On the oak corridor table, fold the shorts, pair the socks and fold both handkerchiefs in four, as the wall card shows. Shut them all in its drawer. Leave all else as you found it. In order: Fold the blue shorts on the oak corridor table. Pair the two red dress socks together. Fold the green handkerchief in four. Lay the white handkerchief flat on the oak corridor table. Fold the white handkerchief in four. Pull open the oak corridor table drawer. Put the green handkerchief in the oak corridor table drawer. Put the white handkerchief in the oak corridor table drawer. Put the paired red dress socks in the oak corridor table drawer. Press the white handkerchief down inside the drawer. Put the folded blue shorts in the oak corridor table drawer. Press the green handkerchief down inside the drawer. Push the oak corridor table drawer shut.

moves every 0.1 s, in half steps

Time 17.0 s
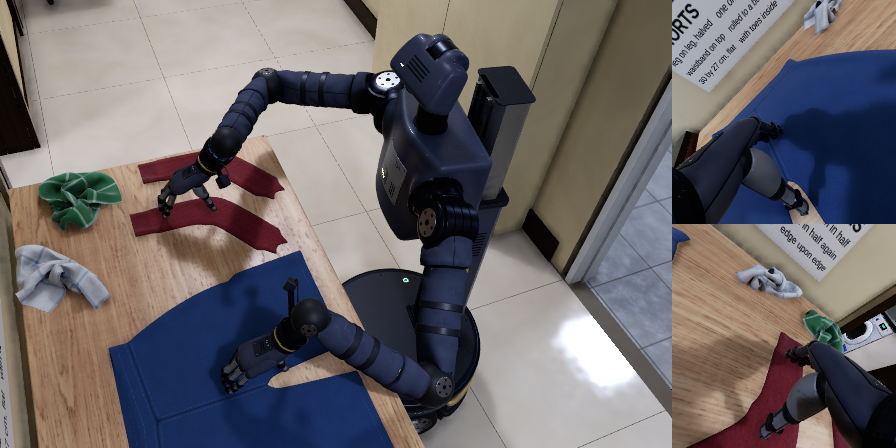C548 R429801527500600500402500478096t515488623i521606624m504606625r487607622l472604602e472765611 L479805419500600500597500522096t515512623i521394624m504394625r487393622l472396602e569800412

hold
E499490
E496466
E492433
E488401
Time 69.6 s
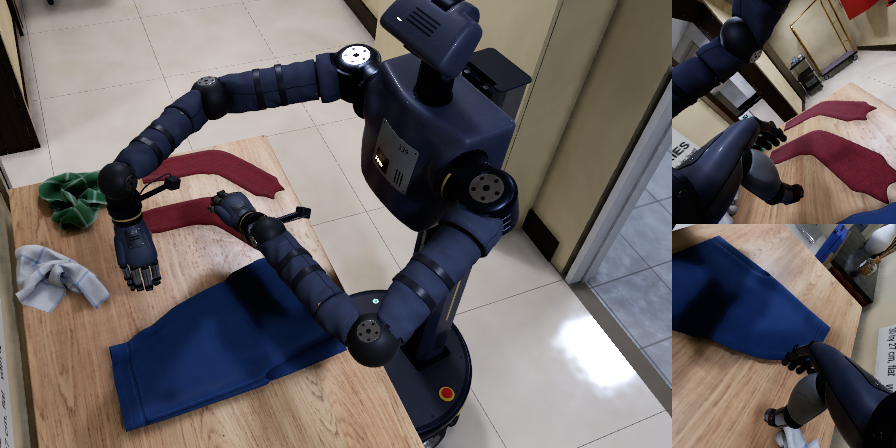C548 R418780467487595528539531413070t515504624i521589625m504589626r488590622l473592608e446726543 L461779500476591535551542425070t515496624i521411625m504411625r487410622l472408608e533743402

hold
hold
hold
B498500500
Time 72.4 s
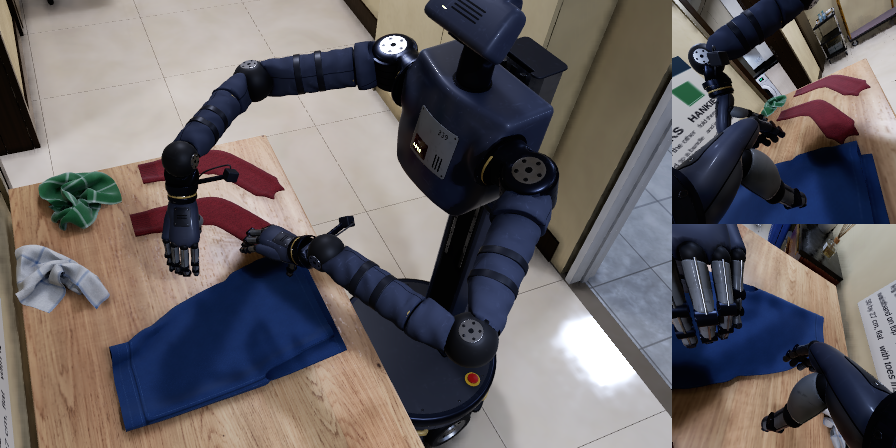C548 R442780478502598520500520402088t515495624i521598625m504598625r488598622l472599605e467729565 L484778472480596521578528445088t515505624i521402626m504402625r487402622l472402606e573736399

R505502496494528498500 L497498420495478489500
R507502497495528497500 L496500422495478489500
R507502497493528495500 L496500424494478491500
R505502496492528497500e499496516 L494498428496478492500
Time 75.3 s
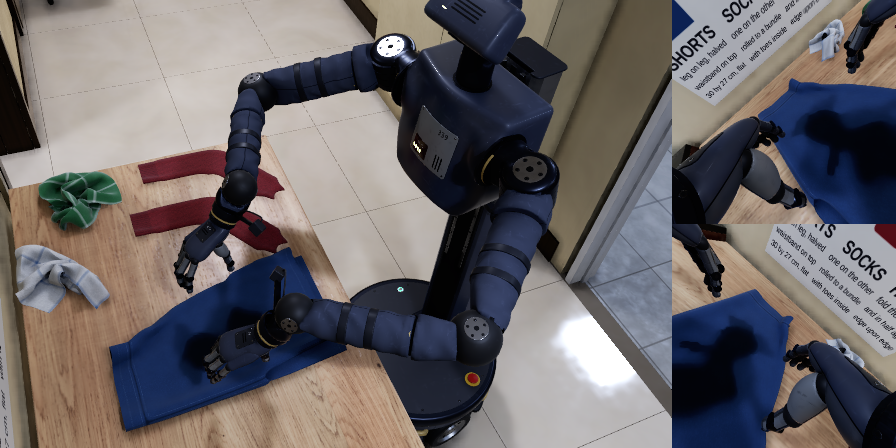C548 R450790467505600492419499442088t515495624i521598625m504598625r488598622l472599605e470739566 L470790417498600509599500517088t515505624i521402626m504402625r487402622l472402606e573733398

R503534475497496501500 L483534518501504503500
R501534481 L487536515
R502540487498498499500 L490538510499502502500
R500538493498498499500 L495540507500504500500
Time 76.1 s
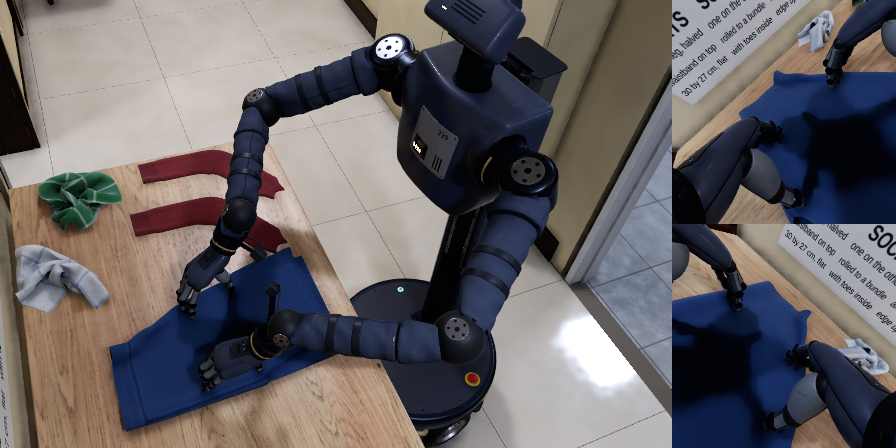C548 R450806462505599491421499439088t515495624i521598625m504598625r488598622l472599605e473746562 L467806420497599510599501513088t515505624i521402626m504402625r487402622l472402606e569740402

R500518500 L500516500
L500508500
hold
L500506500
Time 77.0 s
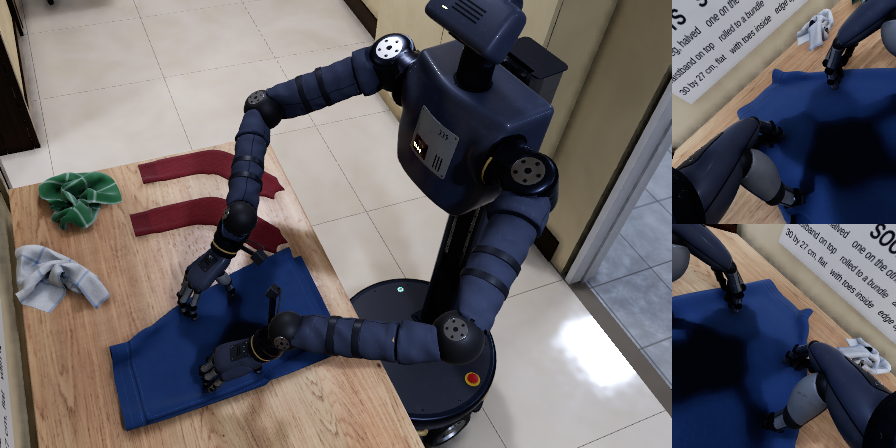C548 R450807462505599490421498439082t515498624i521592625m504596625r488596622l472596606e473747561 L467807420497599510599502513081t515501624i521406626m504404625r488406622l472405607e569741403

Rt500507500i500494500 Lt500493500i500504500m500505500r500505500l501504501
Rt500507500i500494500m500494500r500496500 Lt500493500i500504500m500505500r500505500l501504502
Rt500507500i500494500m500494500r500496500l500491502 Lt500493500i500504500m500505500r500505500l500504501
Rt500507500i500494500r500496500 Lt500493501i500504500m500505500r500505500l500507501
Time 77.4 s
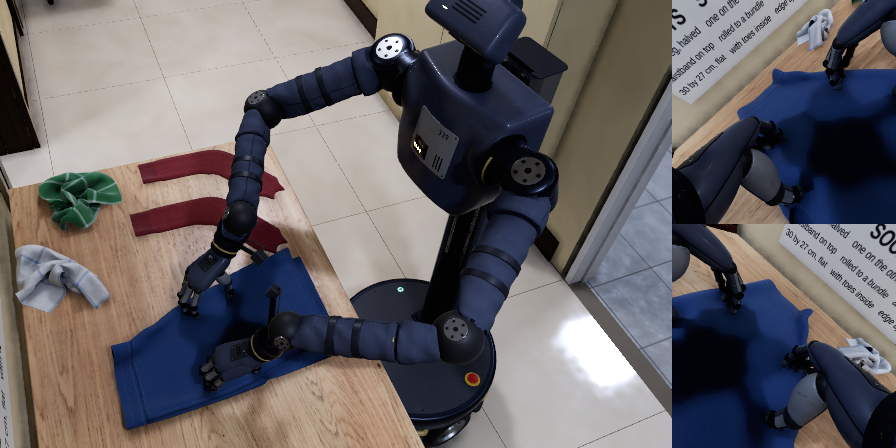C548 R450807462505599490421498439071t515503624i521585625m504592625r488591622l473590609e473747561 L467807421497599510599502513072t515496624i521411626m504407625r488412622l473410609e569741403

Rt500507500i500495500m500495500r500496500 Lt500493501i500504500m500505500r500505500
Rt500507501i500495501m500495501r500496500l500497500 Li500504500m500505500r500505500l500505500
Rt500507501i500495501m500495501r500496500l500497499 L501506498500500500500i500505500m500505500r500505500l500504500
Ri500495500m500495500r500496500 Lt500496500i500505500m500505500r500505500l500504500
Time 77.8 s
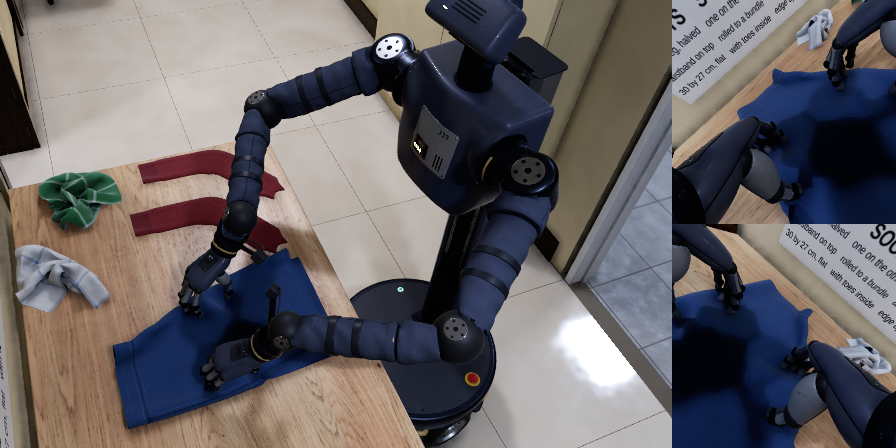C548 R450807462505599490421498439062t515507624i521579626m504589625r488586622l473582609e473747561 L467807421497599510599502513065t515493625i521416625m504411625r488418622l473418609e569741403

R499508502i500494499m500495500r500495500l500496500 Li500505500m500505500r500505500l500505500
Ri500493500m500495500r500495500l500494500 Li500505500m500505500r500505500l500504500
Rm500495500r500495500 Lt500501500i500505500m500505500r500505500l500504500
Ri500495500m500495500r500495500l500495500 Li500505500m500505500r500505500l500504500
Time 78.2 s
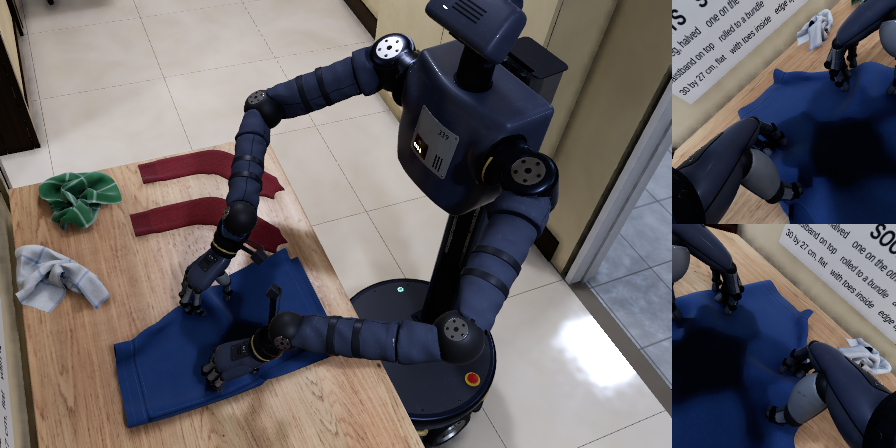C548 R450807462505599490421498439055t515508625i521571626m504586625r488581622l473576609e473747561 L467807421497599510599502513059t515493625i521422626m504415625r488424622l473423609e569741403

Rt500505500i500493500m500495500r500495500l500495500 Li500505500m500505500r500505500l500504500
Ri500493500m500495500r500494500l500495500 Li500505500m500505500r500505500l500505500
Rt500500499i500494500m500495500r500494500l500495500 Li500506500m500505500r500505500l500505500
Rt500499500i500492499m500495500r500494500l500495500 Li500506500m500505500r500505500l500505500
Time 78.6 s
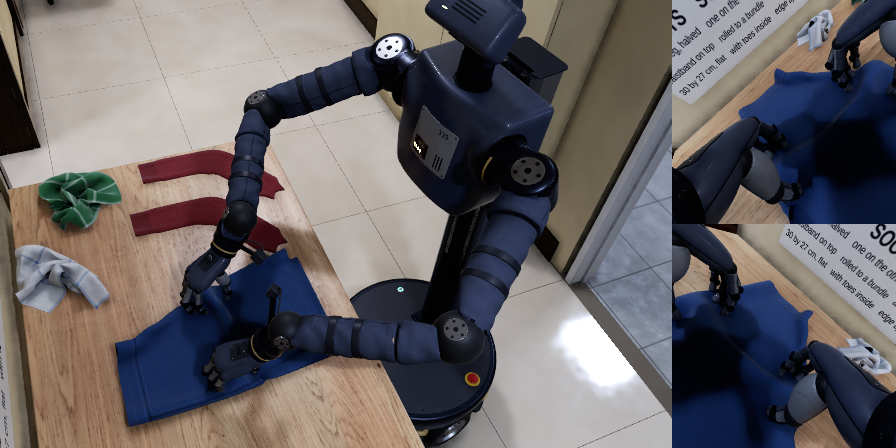C548 R450807462505599490421498439049t515509624i521565626m504582625r488574622l473570609e473747561 L467807421497599510599502513055t515494625i521428626m505420625r488430622l472429609e569741403

Ri500492499m500495500r500494500l500495500 Li500506500m499505500r500505500l500505500
Ri500493499m499495500r500494500l500495500 Li500506500m499505500r500505500l500505500
Ri500494500m499495500r500494499l500495500 Lt500499500i500506500m500505500r500506500l500505500
Ri500494500m500495500r500494499l500495500 Li500507500m500505500r500506500l500505500
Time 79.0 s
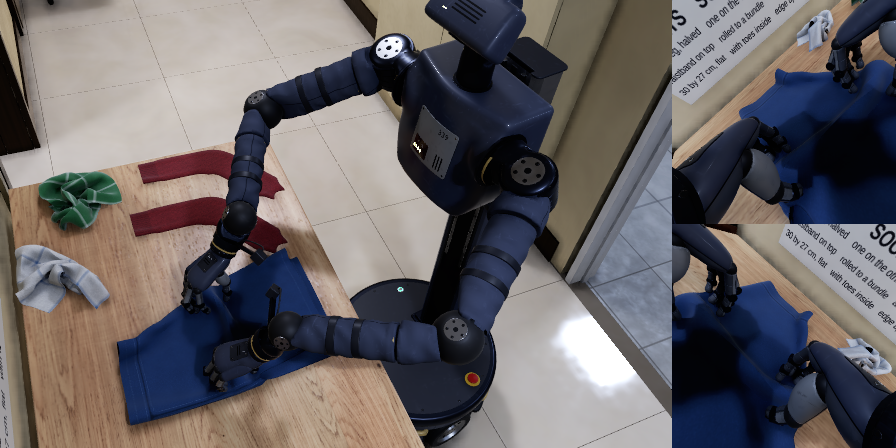C548 R450807461505599490421498439045t515508625i521558626m504577625r488567622l473564609e473747561 L467807421496599510599502513049t515494625i521434626m504424625r488435622l472435609e569741403

Ri500494500m500495500r500494500l500495500 Li500507500m500505500r500506500l500505500
Ri500493499m500495500l500495500 Li500507500m500505500r500506499l500506500
Ri500493499m500495500r500495500l500495500 Li500508499m500505500r500506499l500506500
Ri500493498m500495500r500494500l500495500 Li500508499m500505500r500506500l500506500
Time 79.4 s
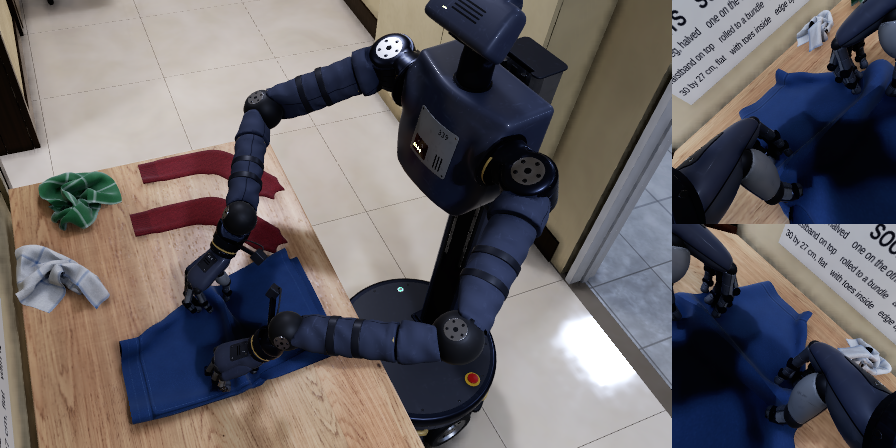C548 R450807461505599490421498439039t515508625i521552626m504572625r488561622l472558609e473747561 L467807421496599510599502513043t515494624i521442626m504429625r488442622l472442609e569741403

Rm500495500r500494500l500495500 Li500507499m500505500r500505500l500506500
Rm500495500r500495500l500495500 Li500506500m500506500r500505500l501506500
Rm499495500r500494500l500495500 Li500506499m500506500r500506500l501505500
Rm499495500r500494500l500496500 Li500506499m500506500r500506500
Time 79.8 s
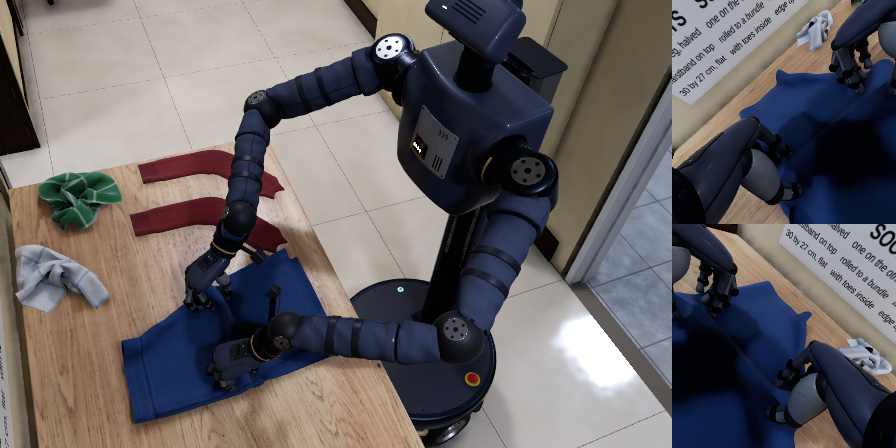C548 R450807461505599490421498439035t515508625i521547625m504568625r488554622l472551609e473747561 L467807421496599510599502513038t515494624i521449626m505434626r488448622l472450610e569741403

Rm500495500r500494499 Lm499506500r500505499
Rm500495500r500495499 Lm499506499r500503499
Rm500495500 Lm500507499
Ri500502501m500494500 Lm500507499
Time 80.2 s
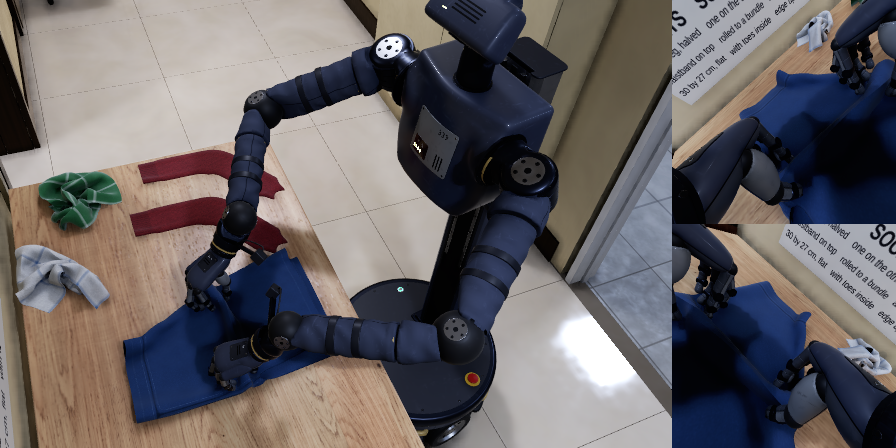C548 R450807461505599490421498439032t515508625i521547624m504564626r487548622l472549609e473747561 L467807421496599510599502513032t515494624i521454624m504439626r487453621l473451610e569741403

Rm500494500 Lm500506500
Rt500506500m500499500r500502500l500501500 Lm500506500
Rt501524497i499494497m500496498l500502500 Lt501476498i499504498m500504498
Rt502536493i498487494m500493496 Lt502463494i498510495m500507496
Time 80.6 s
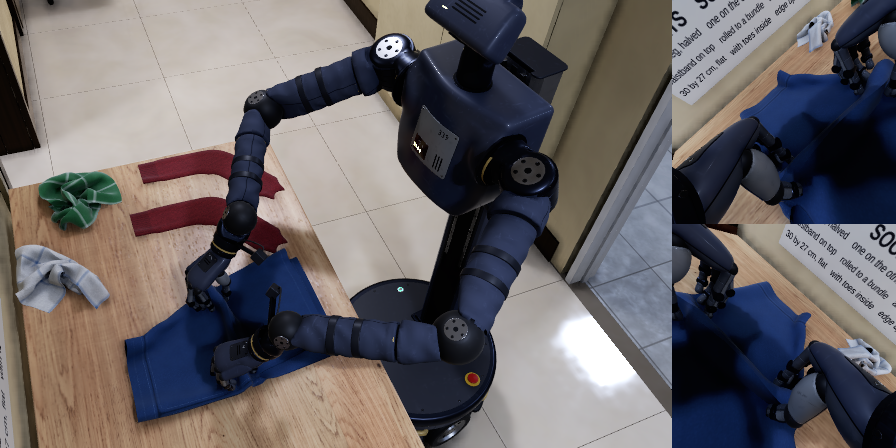C548 R450807461505599490421498439026t515514625i521548625m504562626r488549621l472550609e473747561 L467807421496599510599503513025t515490625i521456623m504443626r487453621l473451610e569741403

Rt503541489i498483492m500489496r500500501 Lt503455489i498514493m501510495
Ri499484492m500491497r500498500l500499500 Lm501509496
Rt502529490m500494499l500498500 Lt502466488i497510494m500507498
Rt502530489m500495499 Lt502467488i498512494m500506499
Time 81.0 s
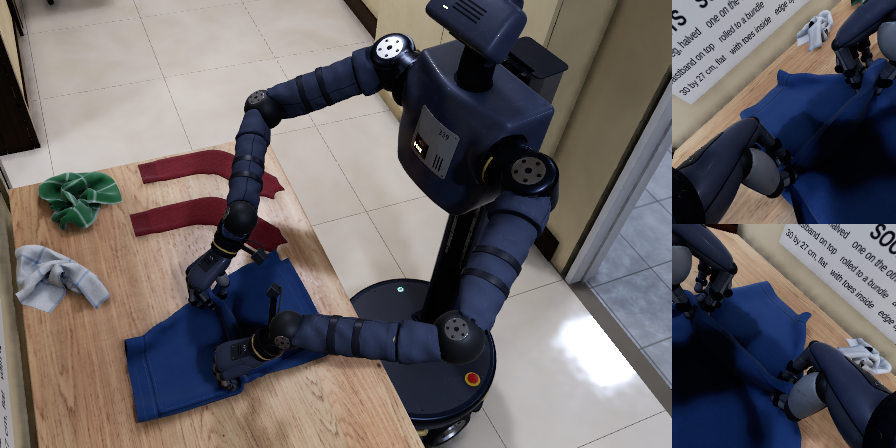C548 R450807462505599490421498439007t517528623i521547625m504552622r487550622l472550609e473747561 L467807421497599510599502513005t516474624i521457623m505451622r487453621l473451610e569741403

Rt502531488m500494498 Lt502467488
Rt502532488m500493498 Lt502467488m501507498
Lm500507497
Lt502466487
Rt501532488m501493498 Lm500507497
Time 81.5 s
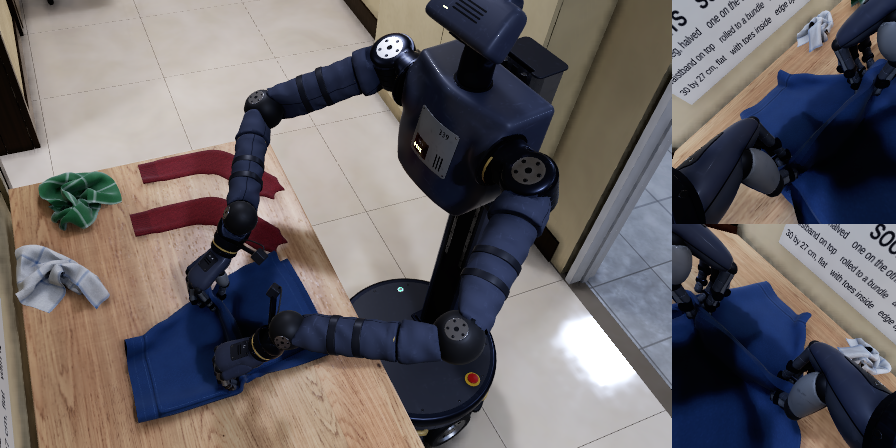C548 R450807462505599490421498439005t518529624i522548625m503551623r487550622l472549609e473747561 L467807421496599510599502513004t516473624i521456624m504453624r487453621l473451610e569741403

Rt501532487
Rm501493497 Li498515492
Lm501507496
R497508501 L501506496
R497496501 L501496496
R498480503 L501480496
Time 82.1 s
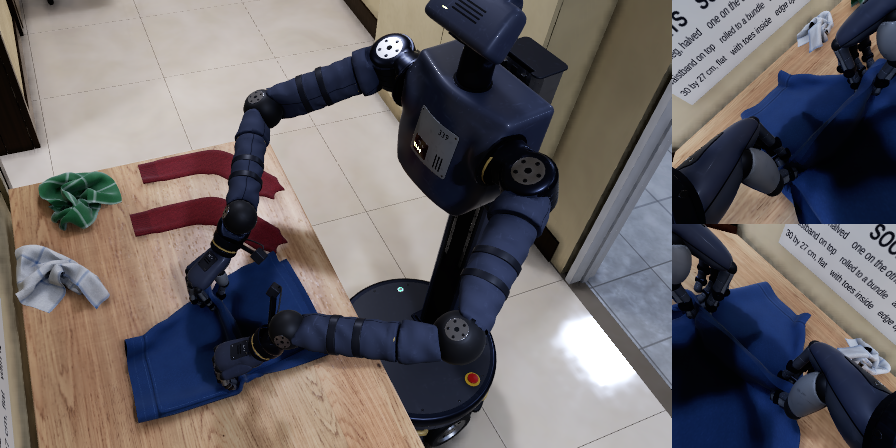C548 R450806462505599491421498439005t518530624i522548625m504550624r487549622l472549609e473746561 L467806421497599510599502513003t517472624i521454624m504453624r487453621l473451610e569741403

R498462503t501532487 L499462497
R499448502e488470504 L500448500
R499442502 L500442500
R499442502 L501442498
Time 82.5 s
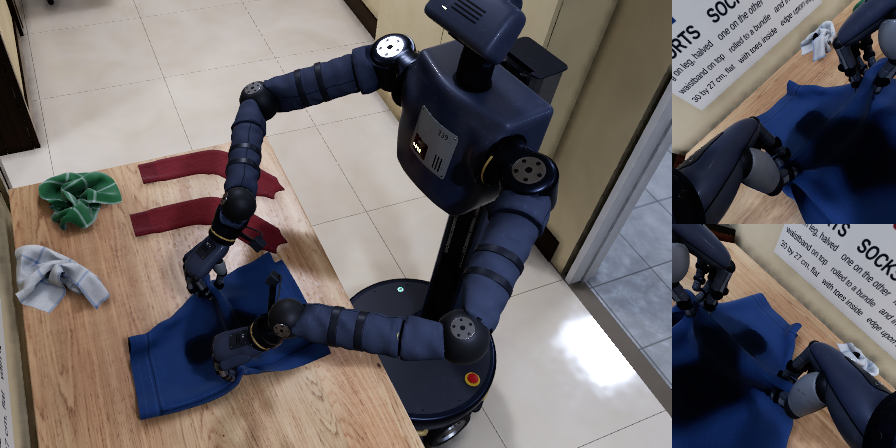C548 R450795462505599491421498439004t518531624i522549625m504550624r487549622l472549609e471741562 L467795420497599510599502513003t517472624i521454624m504453624r487453621l473451610e570737401

R498444499 L499444497
R496444499 L498444499e498470492
R497444501 L498444499e498466492
R497442501 L498444499
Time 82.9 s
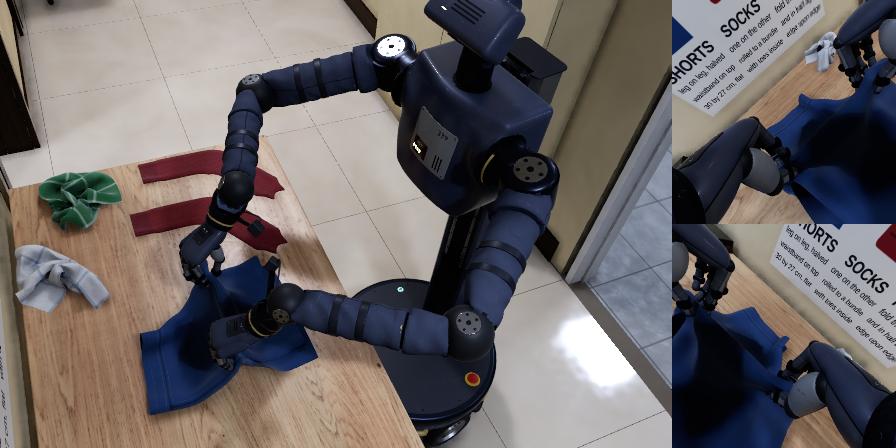C548 R449784462505599491421498439004t518531624i522549625m504550624r487548622l472549609e469736563 L467784420497599510599502513003t517472624i521454624m504453624r487453621l473451610e570730399

R496444499 L497444498
R494446498 L496446495
R494446498 L493446495
R491444499e493466495 L492444494
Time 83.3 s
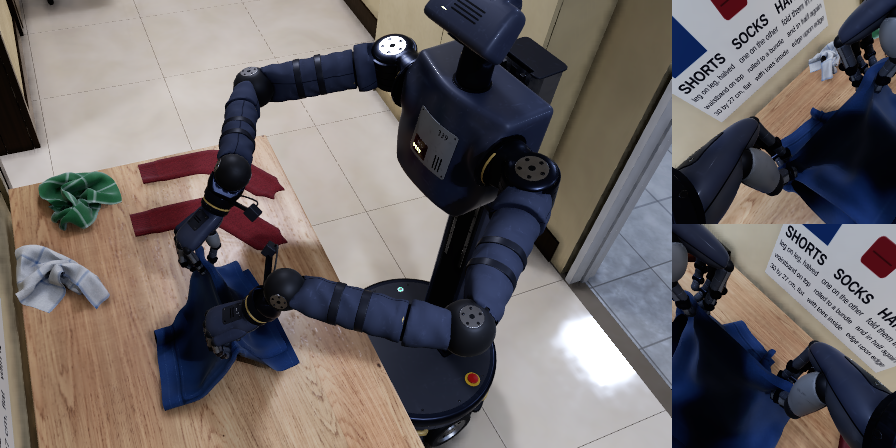C548 R448772461505599491421498439004t518531624i522549625m504550624r487548622l472549609e468731562 L465772419497599510599502513003t517471624i521454624m504453624r487453621l473451610e569726398

R491444499 L492442494
R489444498 L492444494
R488446496 L489446495
R485446497 L489446495500500500500
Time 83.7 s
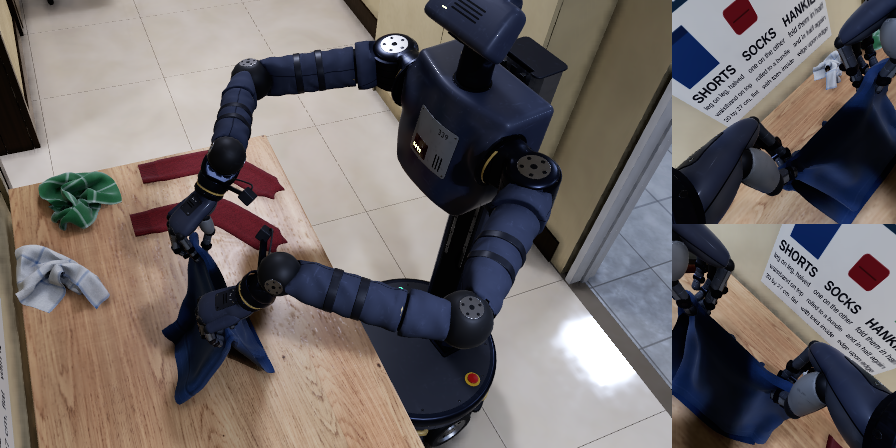C548 R446760460505599491421498439004t518531624i522549625m504550624r487548622l472549609e467725561 L463760418497599510599502513003t517471624i521454624m504453624r487453621l473451610e567720399

R487450498 L490450493
R489456498 L492458494
R491466499 L493468495
R493478500 L495478497
